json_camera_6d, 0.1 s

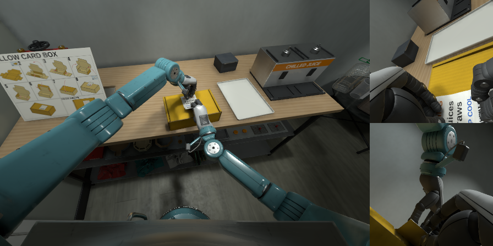R 41 -69 629, -20 -39 90, -9 -91 -41, 0, tips 15 43 123, 21 54 124, 5 55 125. L 20 -133 680, 1 56 83, -65 63 -42, 8, tips 15 -35 124, 21 -59 125, 4 -59 125. Base. Head 0 54. Camera 1329, 0 -58 -81
{"right": {"position": [0.041, -0.069, 0.629], "rotation": [-0.976, 0.162, -0.143, -0.089, -0.906, -0.414], "gripper": 0.000, "thumb": [0.015, 0.043, 0.123], "index": [0.021, 0.054, 0.124], "middle": [0.005, 0.055, 0.125]}, "left": {"position": [0.020, -0.133, 0.680], "rotation": [0.758, 0.533, -0.375, -0.652, 0.631, -0.421], "gripper": 0.008, "thumb": [0.015, -0.035, 0.124], "index": [0.021, -0.059, 0.125], "middle": [0.004, -0.059, 0.125]}, "base": [0.000, 0.000, 0.000], "head": [0.000, 0.950]}

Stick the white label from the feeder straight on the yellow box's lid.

{"right": {"position": [0.041, -0.069, 0.628], "rotation": [-0.976, 0.162, -0.143, -0.090, -0.906, -0.413], "gripper": 0.000, "thumb": [0.016, 0.048, 0.122], "index": [0.021, 0.051, 0.123], "middle": [0.005, 0.053, 0.124]}, "left": {"position": [0.027, -0.116, 0.655], "rotation": [0.758, 0.533, -0.376, -0.652, 0.631, -0.420], "gripper": 0.008, "thumb": [0.016, -0.035, 0.124], "index": [0.021, -0.058, 0.126], "middle": [0.004, -0.058, 0.126]}, "base": [0.000, 0.000, 0.000], "head": [0.000, 0.950]}
